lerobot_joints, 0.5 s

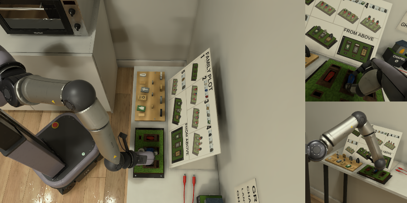R joints 146 51 -68 104 -66 53 75, 261 -570 41, 47 23 -85, 49 -87 4, 15, tips 13 20 105, 13 57 105, 5 38 53, -8 36 47. Torso joints 762. Base. Camera 65 -764 1065, 32 30 -90, 68 -74 0
{"j1.pos": 146.1, "j2.pos": 50.7, "j3.pos": -68.4, "j4.pos": 104.3, "j5.pos": -66.4, "j6.pos": 52.5, "j7.pos": 75.5, "grip.pos": 19, "thumb_x.pos": 12.9, "thumb_y.pos": 19.7, "thumb_z.pos": 104.5, "index_x.pos": 12.9, "index_y.pos": 57.4, "index_z.pos": 105.3, "middle_x.pos": 5.3, "middle_y.pos": 37.7, "middle_z.pos": 52.8, "ring_x.pos": -8.5, "ring_y.pos": 35.8, "ring_z.pos": 46.7, "t1.pos": 761.7, "forward.pos": 0.0, "left.pos": 0.0, "turn_left.pos": 0.0}

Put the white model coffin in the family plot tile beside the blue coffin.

{"j1.pos": 146.0, "j2.pos": 50.7, "j3.pos": -68.2, "j4.pos": 104.1, "j5.pos": -66.9, "j6.pos": 52.6, "j7.pos": 75.7, "grip.pos": 1, "thumb_x.pos": 13.8, "thumb_y.pos": 32.7, "thumb_z.pos": 101.5, "index_x.pos": 14.6, "index_y.pos": 44.9, "index_z.pos": 101.8, "middle_x.pos": 5.3, "middle_y.pos": 37.7, "middle_z.pos": 52.7, "ring_x.pos": -8.4, "ring_y.pos": 35.4, "ring_z.pos": 47.5, "t1.pos": 761.7, "forward.pos": 0.0, "left.pos": 0.1, "turn_left.pos": 0.0}
